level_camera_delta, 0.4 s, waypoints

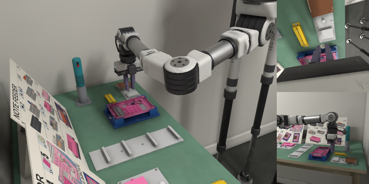R -60 515 980, 0 100 1, 91 0 41, 15. Base. Camera 581, -2 48 88, 100 5 0

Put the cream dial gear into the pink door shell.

R513507428500500500495 B500500500
